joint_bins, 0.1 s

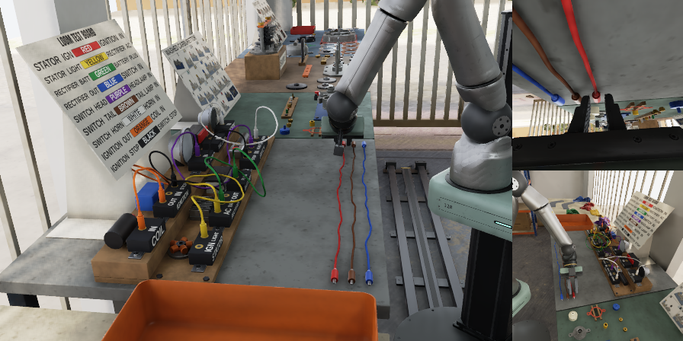R joints 26 19 -21 135 -59 50 -37, 157 -351 20, -58 -47 -67, 63 -78 -1, 20. Torso joints 424. Base. Camera 1241 560 527, -59 -71 -39, -75 65 -5

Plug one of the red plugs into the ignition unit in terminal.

128 128 128 129 127 127 129 46 128 128 128 128
